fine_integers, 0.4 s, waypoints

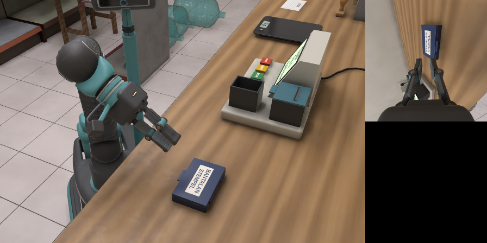R 606 95 986, 55 60 -59, -39 -44 -81, 19. Camera 1128 -54 1464, -74 26 -62, 33 94 -1
60580,9531,98641,-20794,8037,-4139,1855

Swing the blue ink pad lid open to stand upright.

62390,9487,97367,-20561,8146,-4318,1857
